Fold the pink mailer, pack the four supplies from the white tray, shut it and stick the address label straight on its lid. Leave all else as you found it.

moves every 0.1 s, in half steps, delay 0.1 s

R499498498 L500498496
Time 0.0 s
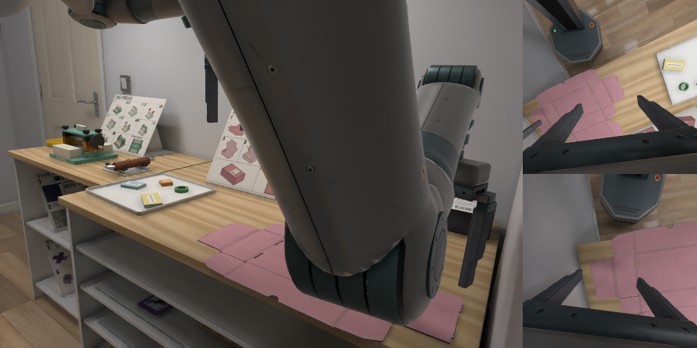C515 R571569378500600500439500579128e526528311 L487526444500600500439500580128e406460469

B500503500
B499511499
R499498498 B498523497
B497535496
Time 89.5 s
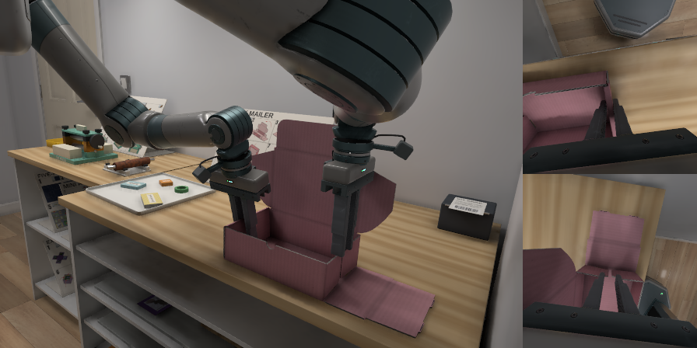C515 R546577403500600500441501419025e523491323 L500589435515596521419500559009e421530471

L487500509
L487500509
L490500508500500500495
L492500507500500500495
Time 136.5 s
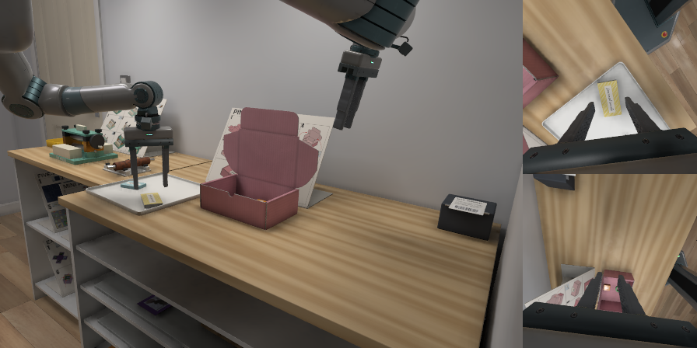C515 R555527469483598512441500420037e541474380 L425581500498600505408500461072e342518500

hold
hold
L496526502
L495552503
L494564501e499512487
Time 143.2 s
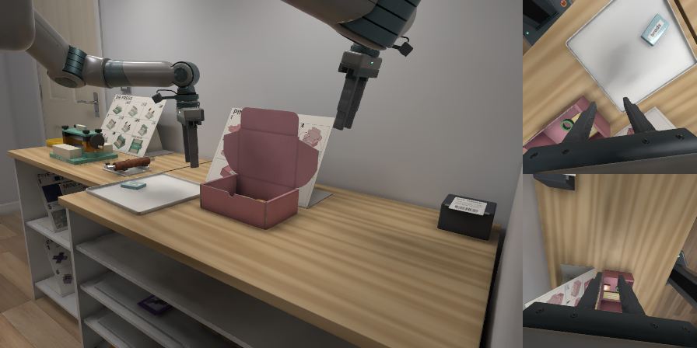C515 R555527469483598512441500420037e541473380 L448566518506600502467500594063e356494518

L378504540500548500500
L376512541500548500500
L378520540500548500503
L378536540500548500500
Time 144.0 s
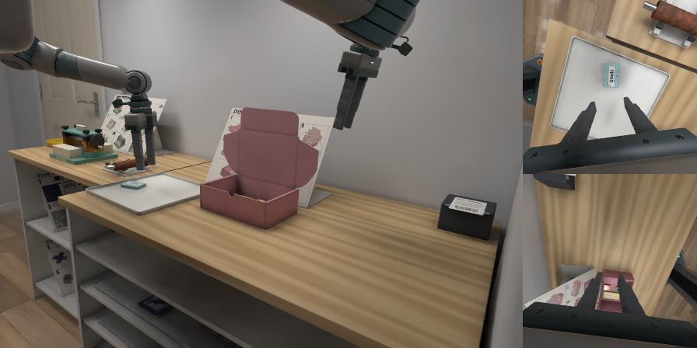C515 R555527469483598512441500420037e541474380 L405578534506600498525500597066e322484517

hold
hold
hold
L501498497500500500500
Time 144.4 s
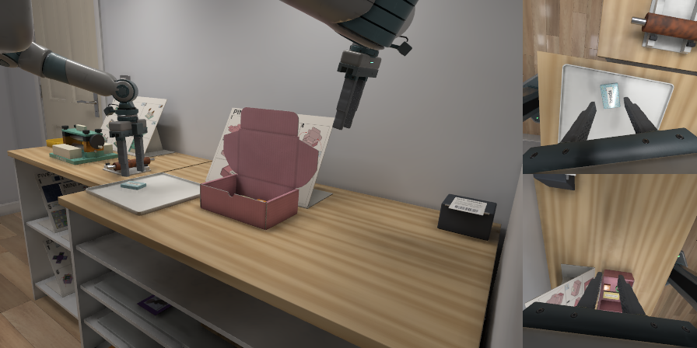C515 R555527469483598512441500420037e541474380 L400581535505600498532500595066e319483516

hold
hold
hold
hold
hold
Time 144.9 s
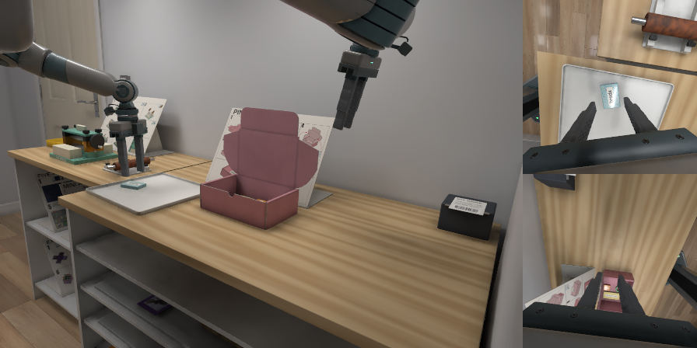C515 R555527469483598512441500420037e541474380 L400581535505600498532500595066e319483516

L503496496
hold
hold
L501498497
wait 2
L492524502500504500500
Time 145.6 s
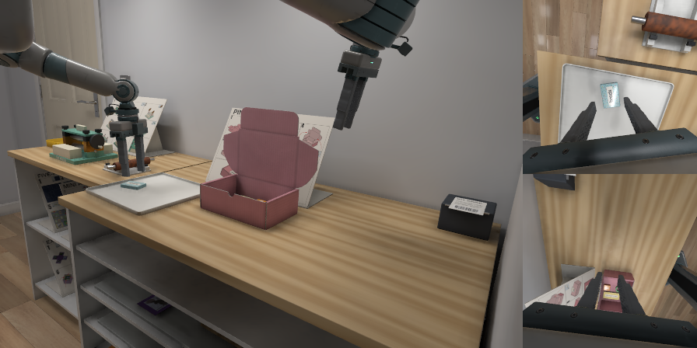C515 R555527469483598512441500420037e541474380 L400581535505600498532500595066e319483516

L487550505500508500500
L487564505
L490556503
L496534502
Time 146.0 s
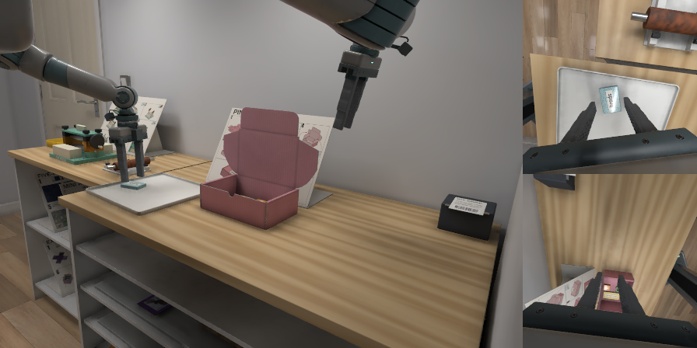C515 R555527469483598512441500420037e541474380 L399588536505600497535501594066e321487515

L499516498
hold
L499498498502500499460
L499498498500500500460
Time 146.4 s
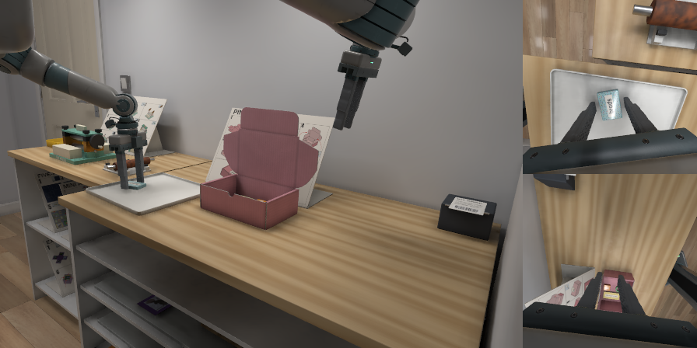C515 R555527469483598512441500420037e541474380 L399592536505600498535500594064e321488515

L499498498500500500460
L501498497500500500490
L501490497500500500490
L501454497500500500490
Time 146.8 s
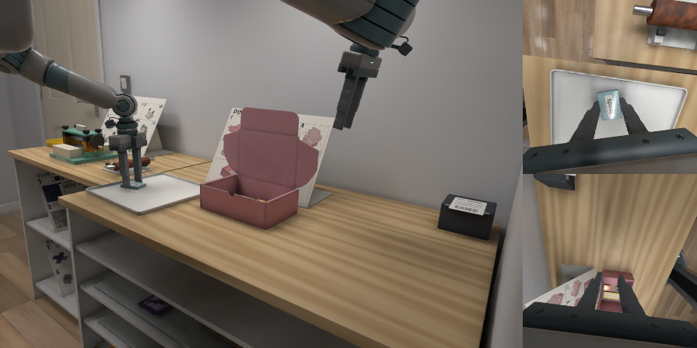C515 R555527469483598512441500420037e541474380 L399592536505600498535500594047e321488515

L501410497e485456515
L510376492500496500500
L525370486500492500500
L555394472500482500500
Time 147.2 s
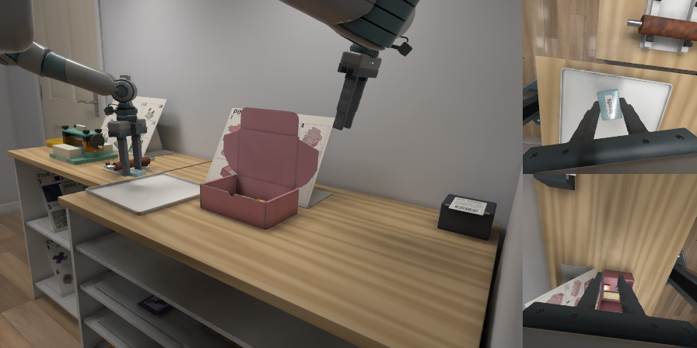C515 R555527469483598512441500420037e541474380 L400575536505600498534500594047e318480517

L583426461500474500500
L610460451498466501500
L621480447498462501500
L627492444500460500500
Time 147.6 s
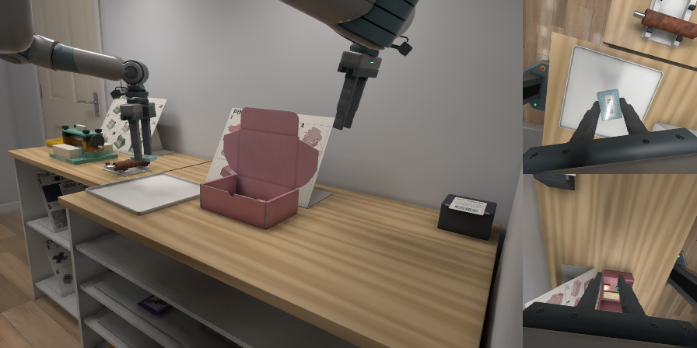C515 R555527469483598512441500420037e541474380 L416566529505600499517501599047e329483520

L627496441500460500500
L626496442502460499500e624542500
L626498442502458499500
L626498442502458499500
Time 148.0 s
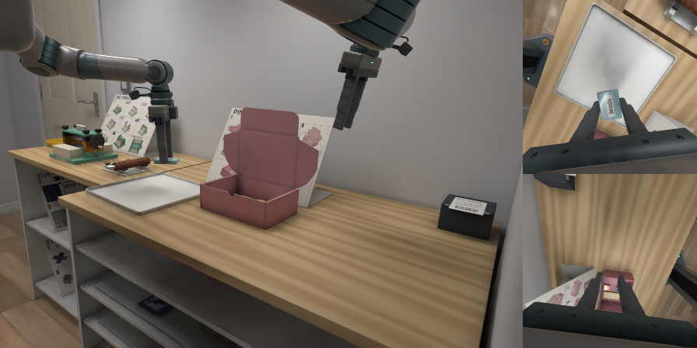C515 R555527469483598512441500420037e541473380 L437566520505600500493500600047e348491520

L627498444500460500500
L626496442500460500500
L627496444500460500500
L626498442502458499500
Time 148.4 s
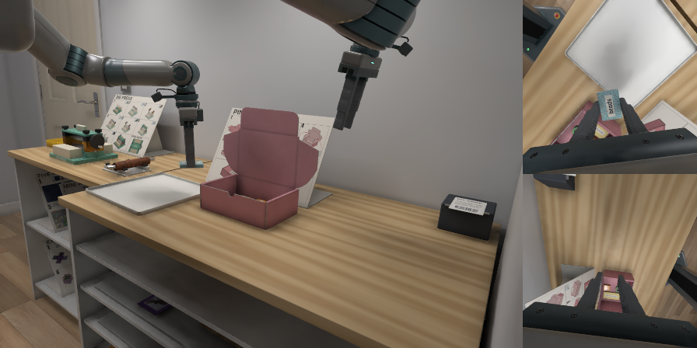C515 R555527469483598512441500420037e541473380 L458566510505600501470500595047e370497516

L624498443502460499500
L624498443502460499500
L624496443501460497500e631506448
L624496443501460497500
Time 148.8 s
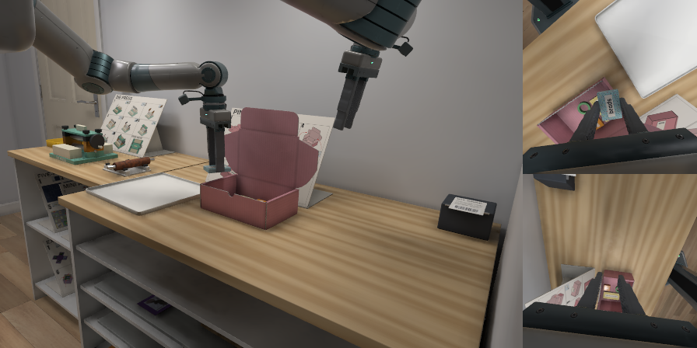C515 R555527469483598512441500420037e541473380 L479566501504600502448500586047e391500508

L624498443501460497500
L624498443502460499500
L622500444502460499500
L611514448502462499500
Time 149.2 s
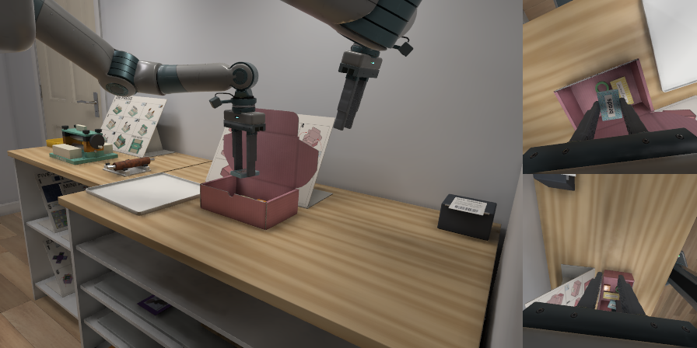C515 R555527469483598512441500420037e541473380 L503566490503600504428500569047e413499496

L593530458501468497500
L560530472501480497500
hold
hold
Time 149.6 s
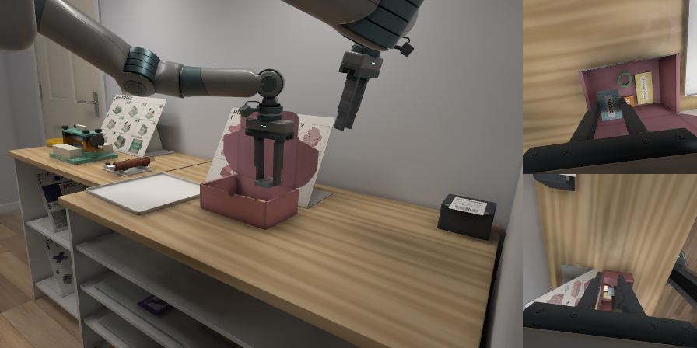C515 R556528469483598512441500420037e541473380 L513571486503600504420500560047e425498485

hold
hold
hold
hold
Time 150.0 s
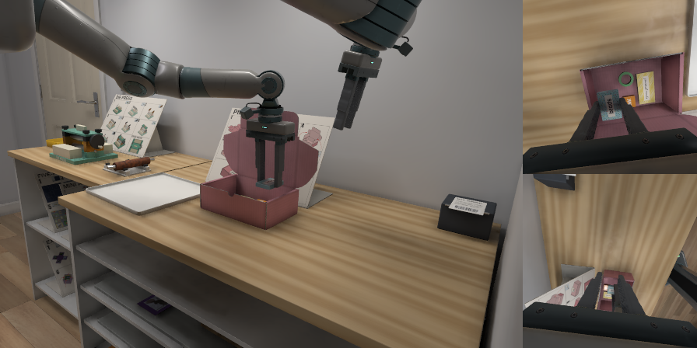C515 R555527469483598512441500420037e541473380 L513571486503600504420500560047e425499485

hold
L497496499500498500500
L498516501
L498550501500496500500
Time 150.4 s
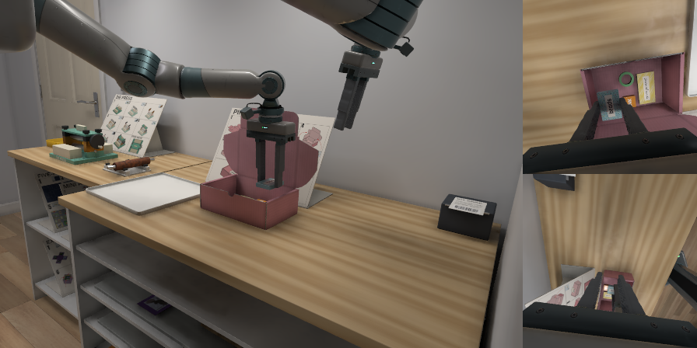C515 R556527469483598512441500420037e541473380 L513571486503600504420500560047e425499485

L497582499
L498600496
L498592496
L497570499
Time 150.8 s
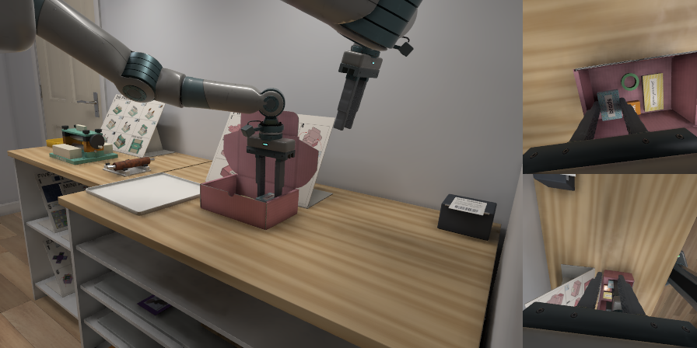C515 R556528469483598512441500420037e541473380 L513586486503600504419500559047e427503479

L496544500502500499510
L496520500502500499508
hold
hold
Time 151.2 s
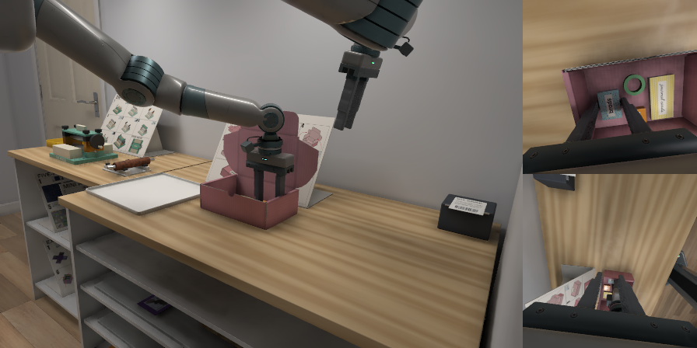C515 R555527469483598512441500420037e541473380 L513592486503600505419500559055e428504476

R481488515 L497472499e501488513
R452468545500498500500 L496428500e493478533
R430470573 L495388503e486468549
R426496586 L487366505499502498500e483462557
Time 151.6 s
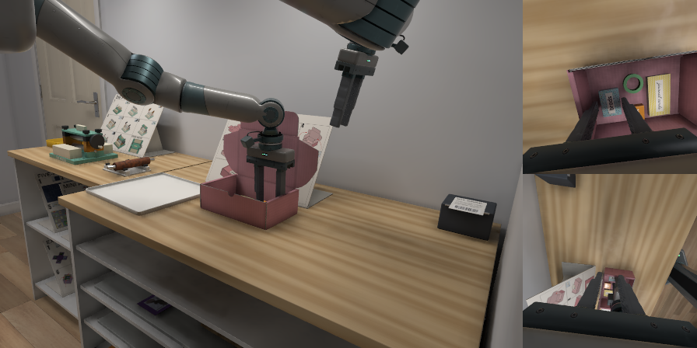C515 R550524474483598512441500419037e539472385 L513583486503600505419500559055e426502481

R444522572 L468374516498510496497
R467522543 L439394534499520494500
L411418549500530491495
R495502503 L394432556501536490500
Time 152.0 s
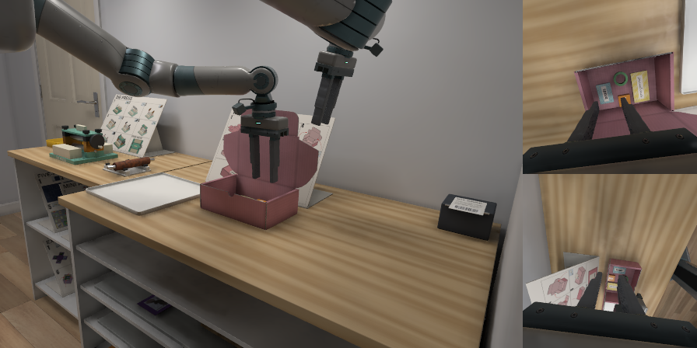C515 R544527484483598512441499419037e535473393 L506565490507600505425502566048e415499494

L387438560500540488497
L385442561500542488500
L385442561500542488497e365476579
L387442560502540487500
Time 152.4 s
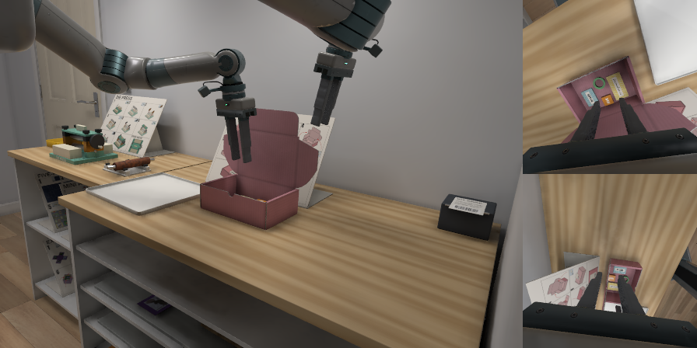C515 R543528484483598512441500419037e535473393 L488555501516599503442507582042e393498509

L391442560502540487500
L399444560502542487500
R498496496 L414448559501544486497
L432452556501546486500
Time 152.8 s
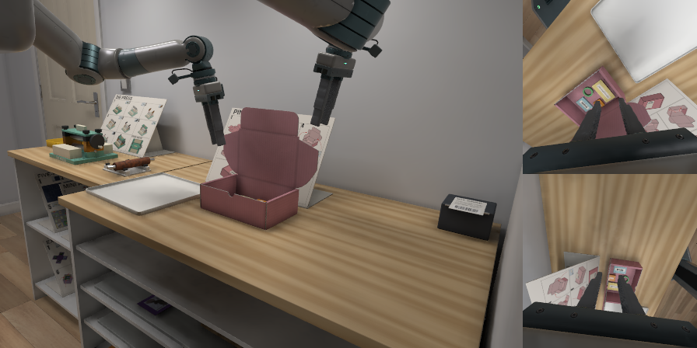C515 R543528484483598512441500419037e535473393 L471546511524597500464509593039e371492518

L453458551501546486500
L470462549501546486500
L482466546503546485500
L488466545503546485500
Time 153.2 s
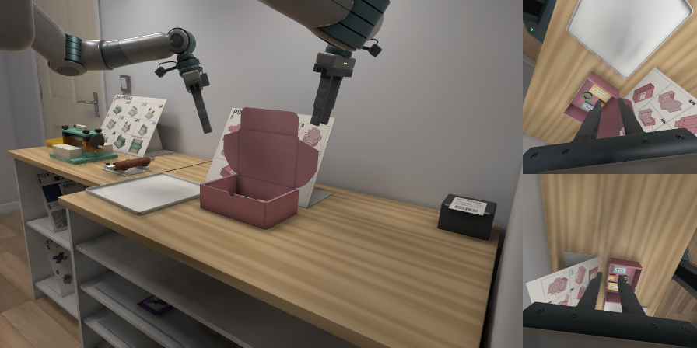C515 R543527484483598512441500419037e535473393 L465539520531595493491510599039e359487522

L492468543503546485500
L494468542503546485500
L494470540503546485500
L495470541503544485500
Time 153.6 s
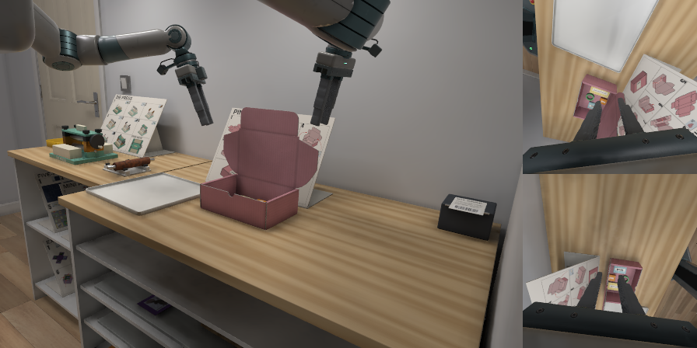C515 R543527484483598512441500419037e535473393 L464535527537592485518508598039e355484523

L502476538503544485500
L513486536503546485500
L528496530505546484500
L540508528505546484500
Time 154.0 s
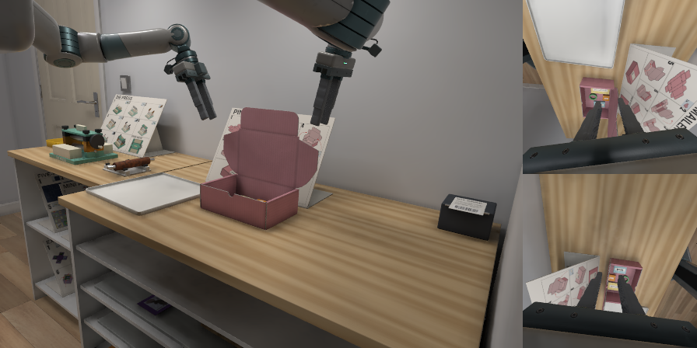C515 R543527484483598512441500419037e535473393 L465532534540589476544505590039e358482524

L538510520504538486500
hold
L508502502
hold
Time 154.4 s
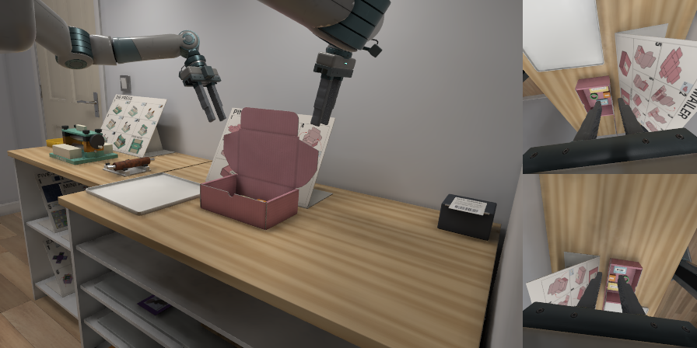C515 R544528484483598512441500419037e535473393 L470534537540587470558501581039e364483523

hold
hold
L501498497500500500500
hold
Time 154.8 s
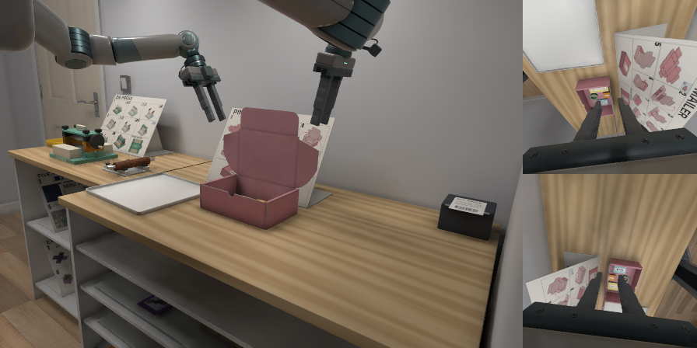C515 R543527484483598512441500419037e535473393 L470534537540587471558500581039e364483523

L501498497
hold
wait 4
R500498496 L496498497
hold
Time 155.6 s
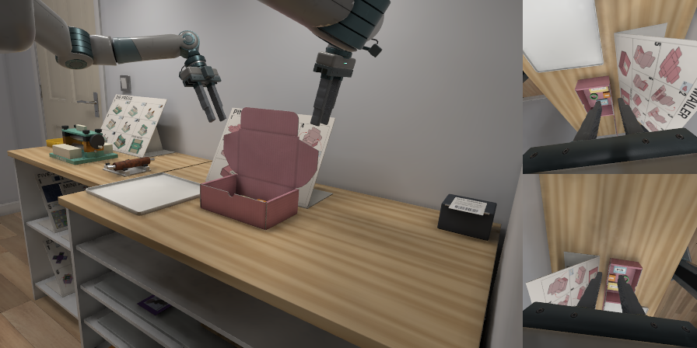C515 R543527484483598512441500419037e535473393 L470534537540587471558500581039e364483523

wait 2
R498498496
L501498497
R495512498 L505510493500498500500
R489538501502500499500 L515534485502494499500
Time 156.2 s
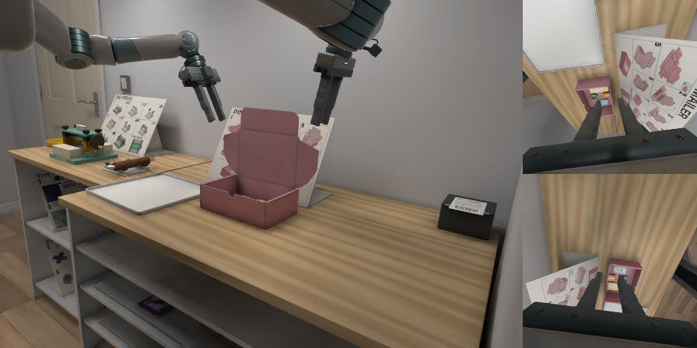C515 R543528484483598512441500419037e535473393 L470534537541587471558500581039e364483523

R485564506 L524556478
R483578507 L531568474
R484580509 L534570474
R486582508 L534572474500498500500e538530481
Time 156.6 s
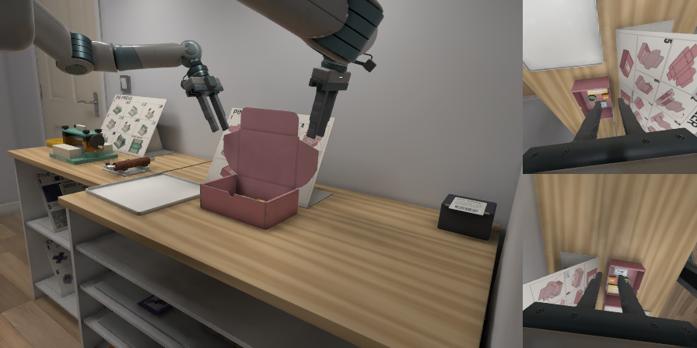C515 R541539485483598512442500419037e532479394 L475544533541587472556500583039e367489521

R488566507 L529558477
R490540503 L517534486
R495514498502502499500
hold
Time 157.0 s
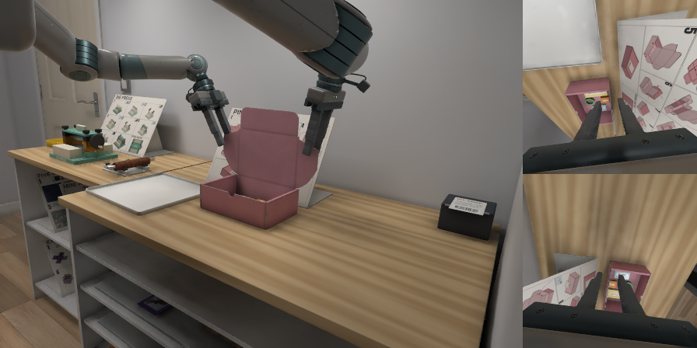C515 R539548487483598513441500419037e530483395 L478552531542587472556500583039e370492519

R498498496500502500463 L498498496502500499461
R501498497500500500500
hold
hold
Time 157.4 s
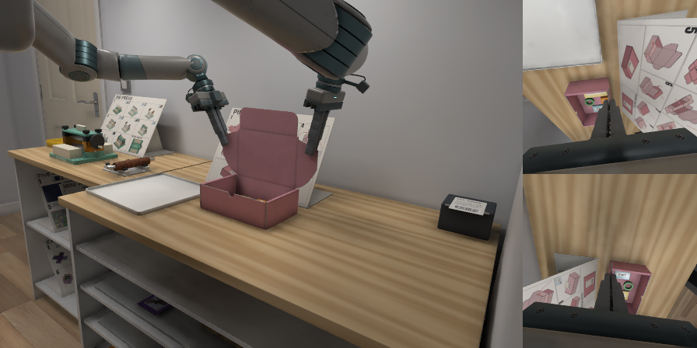C515 R539548487483598513441500419002e530483395 L478552531542587472556499583002e370492519

R498498496500506500500e501492506 L500498496498494501500
R497498495498516501500 L499496494496486502500
R494498494496526502500 L498496492495478503500
R494498494495532503500 L498496492496472505500
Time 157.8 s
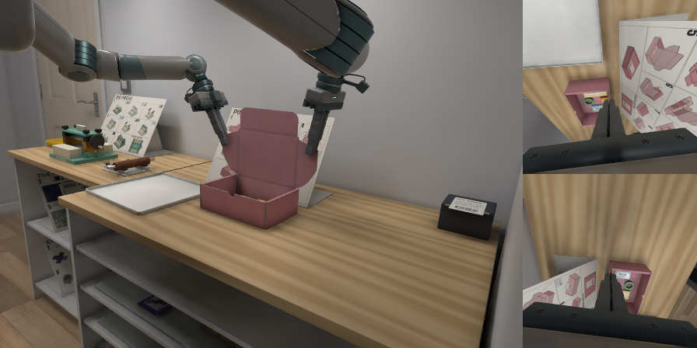C515 R539548486484598513435499424002e531483394 L478552530543587474551501586002e369492519

R494498494495534503500 L497496490496470505500
R493498495493534504500 L497496490496470505500
R492496493495534503500 L496498489496466505500
R490496494496534500500 L496498484497460504500
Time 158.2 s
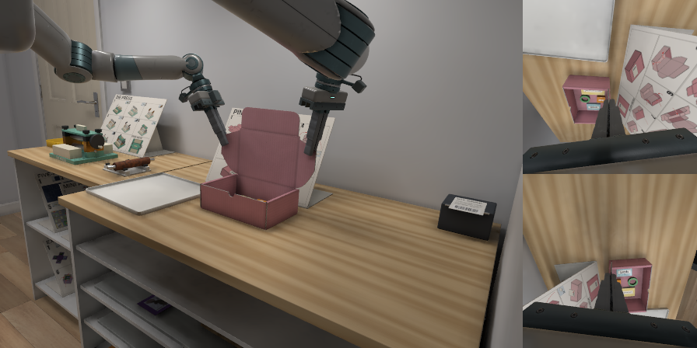C515 R538548486484598513422496438002e530484393 L478552529545587480535504594002e365493519

R489498492497534499500 L496498480499454503500
R489498492499534498500 L496496477501452502500
R488498491499534498500 L498496476501454502500
R488498491499534498500 L499498478503458501500
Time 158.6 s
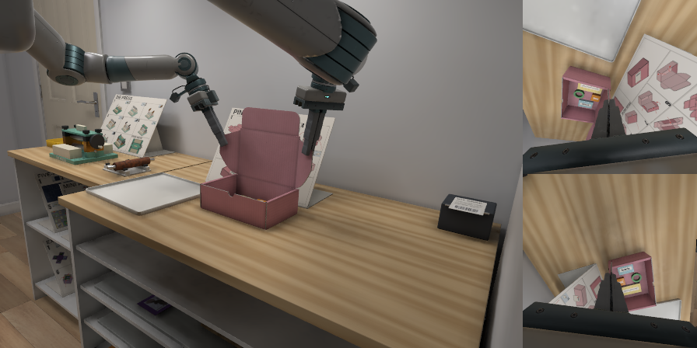C515 R537548485488598515411496454002e531486390 L477552526547588493508504600002e361496518

R488498491499534498500 L500498479502462499500
R486498492499534498500 L500498479504464498500
R486498492501534497500 L500498479504466498500
R486498492502534499500 L501498481504466498500
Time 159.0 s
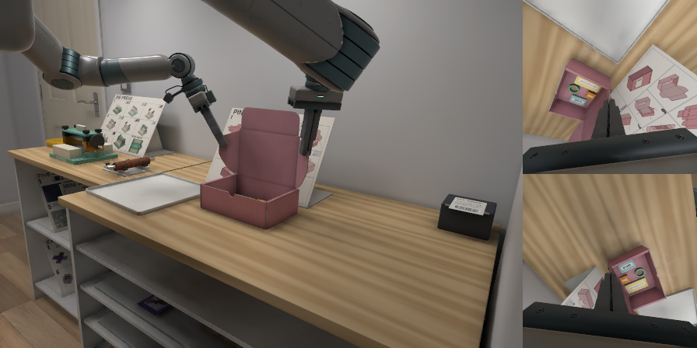C515 R535548484492598517404497472002e531489387 L477552523548588505486502599002e360499516

R484498493502534499500 L501498481504468498500
R484498493502534499500 L501498481504468498500
R484498493502534499500 L502500483504468498500
R485500494502534499500 L504500482503466496500
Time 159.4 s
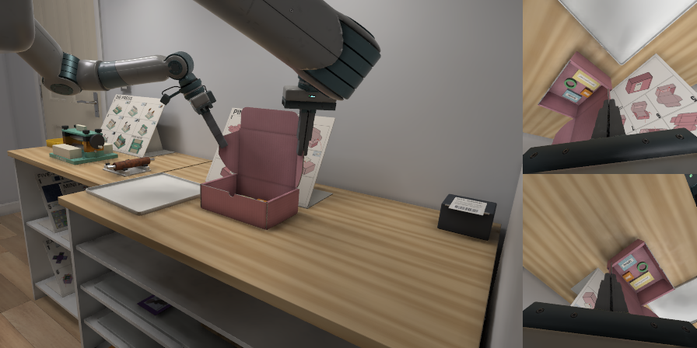C515 R533548483497598520400499492002e531492385 L477552521547587516467501595002e361503513

R485500494502534499500 L504500482503466496500e523522483
R485500497504534498500 L504500482503466496500
R484500495504534498500 L503500480504464495500
R484500495502534499500 L505502479506460494500
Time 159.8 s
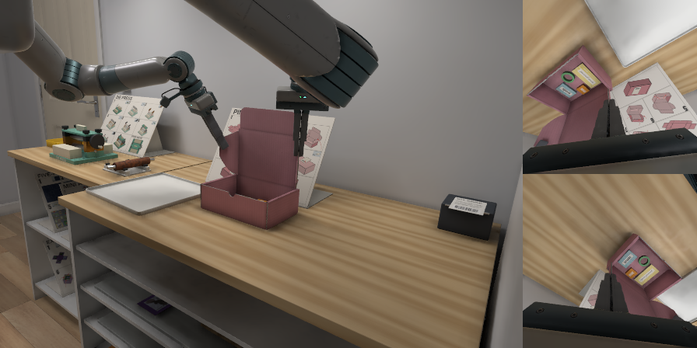C515 R530548483504597522401501514002e530495384 L478552518543586528446499584002e365507510

R484500495504536498500 L505502477507456492500
R481500494506542499500 L507504476509454491500
R478502494508546498500 L507506476511456487500
R478502494508548498500e485522501 L504510475515458485500
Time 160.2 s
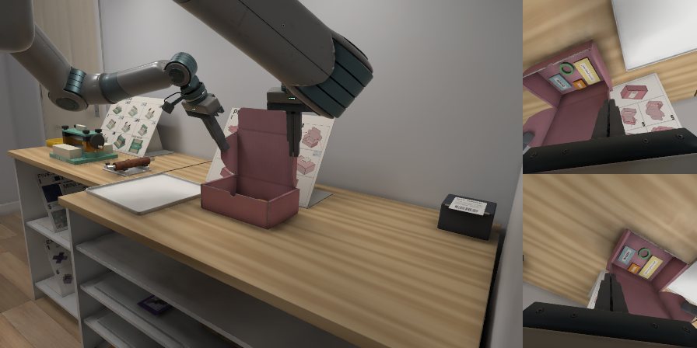C515 R528549482511596525406502534002e528499382 L479553514538583541428499570002e371514503

R477504495510546497500 L503512476515460482500
R475506491512542498500 L503514476517462481500
R474508489517540498500 L498518476521466477500
R474510487519538497500 L493524474528476473500e490548448
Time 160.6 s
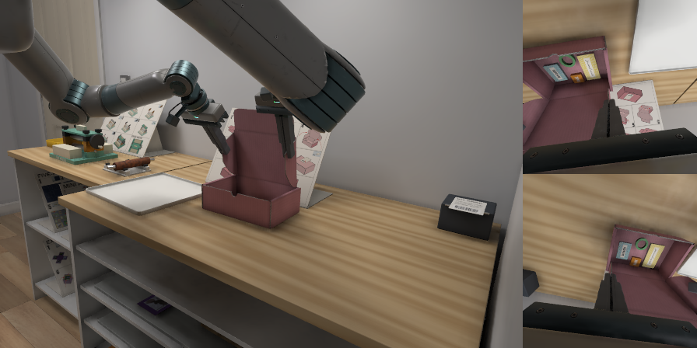C515 R524550482522593530418501557002e525504380 L480555511535575556414502552002e376522494

R475514484522534495500 L488530475534486470500e468544454
R475518480528526489500 L482534476537496473500
R475524475533516482500 L481534478537502475500
R476528470536506478500 L484532484532506483500
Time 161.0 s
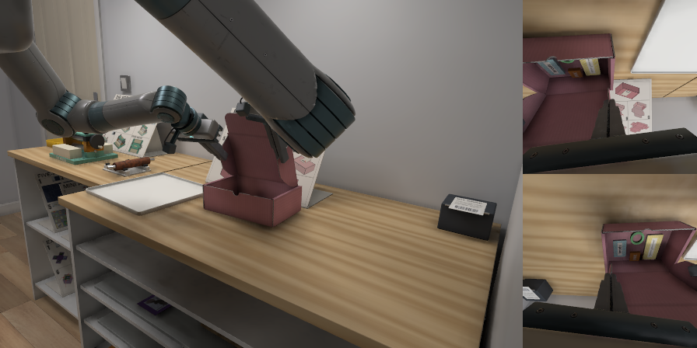C515 R520553479534585541428495569002e521513372 L478559507544555572413507548002e369529487

R480528472531498478500 L486528487525508488500
R485524476525494479500 L488524491520508491500
R489518483522492479500 L487524493520508491500
R490518485520492478500 L487524493518506492500
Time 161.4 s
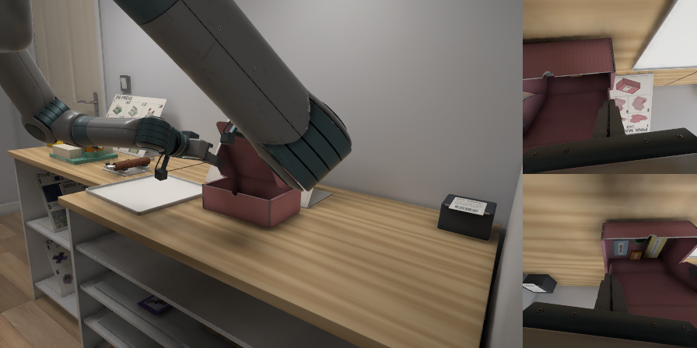C515 R518557475542573554426494567002e518520360 L476563505551539577415506553002e363532484

R491514489515494482500 L488522495515504494500
R493508492510496490500 L491516496508502498500
hold
hold
